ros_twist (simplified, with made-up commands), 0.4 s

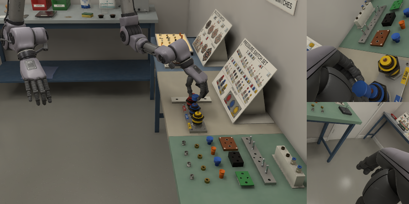R 351 -300 214, 0 0 -100, 100 0 0, 96, tips 15 -12 123, 26 105 124, 5 106 125, -16 106 122, -40 102 103. L 528 313 114, 0 0 -100, -90 -43 0, 24, tips 14 -27 124, 22 -66 126, 5 -65 125, -12 -43 56, -28 -40 51. Base. Camera 1472 -542 781, -73 48 -49, 55 84 1

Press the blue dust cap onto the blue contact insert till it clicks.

right_twist: {linear: {x: 0.000, y: 0.000, z: 0.000}, angular: {x: 0.00, y: 0.00, z: 0.00}}
right_gripper: {position: 0.096}
right_thumb: {thumb_x: 0.000, thumb_y: 0.000, thumb_z: 0.000}
right_index: {index_x: 0.000, index_y: 0.000, index_z: 0.000}
right_middle: {middle_x: 0.000, middle_y: 0.000, middle_z: 0.000}
right_ring: {ring_x: 0.000, ring_y: 0.000, ring_z: 0.000}
right_little: {little_x: 0.000, little_y: 0.000, little_z: 0.000}
left_twist: {linear: {x: 0.016, y: -0.011, z: -0.022}, angular: {x: 0.00, y: 0.01, z: -0.05}}
left_gripper: {position: 0.009}
left_thumb: {thumb_x: -0.001, thumb_y: 0.004, thumb_z: 0.002}
left_index: {index_x: 0.000, index_y: -0.002, index_z: 0.000}
left_middle: {middle_x: 0.000, middle_y: -0.002, middle_z: 0.000}
left_ring: {ring_x: 0.000, ring_y: 0.000, ring_z: 0.000}
left_little: {little_x: 0.000, little_y: 0.000, little_z: 0.000}
cmd_vel: {linear: {x: 0.000, y: 0.000}, angular: {z: 0.000}}
